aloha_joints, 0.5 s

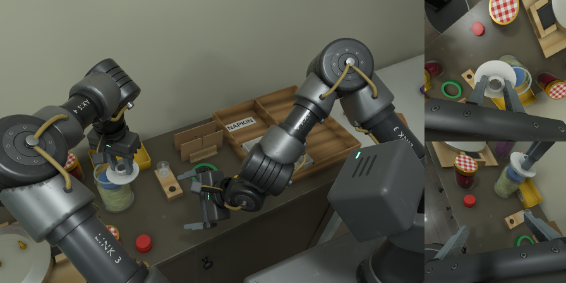R joints 123 -13 -107 119 -53 -30 -45, 426 158 151, 53 50 -69, 84 -19 51, 110. L joints 129 28 -127 91 -72 34 106, 561 281 191, 0 -1 -100, 67 75 -1, 33. Torso joints 738. Base. Camera -11 300 855, 62 -29 -73, -40 -92 3
[2.243, 0.481, -2.212, 1.591, -1.263, 0.585, 1.852, 0.30, 2.148, -0.232, -1.860, 2.085, -0.931, -0.525, -0.778, 1.00, 0.738, 0.000, 0.000, 0.000]

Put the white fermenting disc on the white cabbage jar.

[2.210, 0.423, -2.307, 1.344, -1.278, 0.654, 1.645, 0.21, 1.960, -0.320, -1.887, 1.911, -0.924, -0.774, -0.599, 1.00, 0.737, 0.000, 0.000, 0.000]
